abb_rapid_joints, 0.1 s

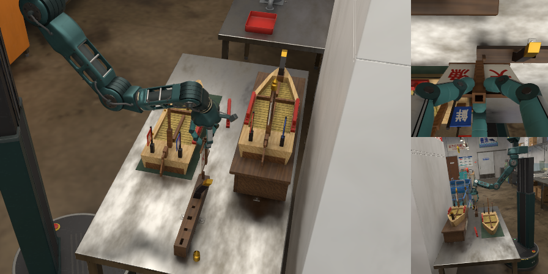R joints 33 33 78 36 -93 122, 536 -217 215, 0 0 -100, -83 -55 0, 14, tips 0 -17 152, 13 8 152, -12 7 152. Torso joints 812. Base. Camera 214 -1454 1294, 19 74 -64, 97 -23 2
MoveAbsJ [32.8,33.3,78.5,36.1,-92.6,121.8], vmax, fine, tool0;
g_MoveTo 14.0;
Set_thumb [0.0,-16.6,151.8];
Set_index [13.4,7.7,151.9];
Set_middle [-12.0,6.9,152.2];
Set_torso [812.3];
Set_base [0.0,0.0,0.0];

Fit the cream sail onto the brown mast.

MoveAbsJ [29.3,35.9,82.0,35.3,-96.4,127.8], vmax, fine, tool0;
g_MoveTo 0.0;
Set_thumb [0.0,-5.8,147.2];
Set_index [0.1,-0.3,144.8];
Set_middle [2.4,-1.7,143.8];
